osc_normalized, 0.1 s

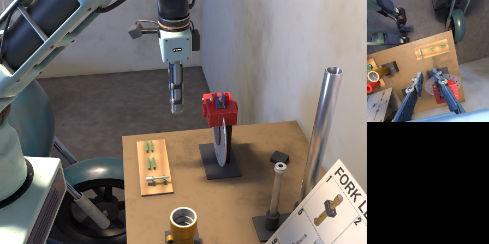R 349 -292 237, 0 0 -100, 98 20 0, 30. Base. Camera -498 -380 810, 80 7 -60, 8 -100 -1

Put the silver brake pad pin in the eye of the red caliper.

[-0.066, 0.108, -0.087, 0.000, 0.000, 0.000, 0.56, 0.000, 0.000, 0.000]
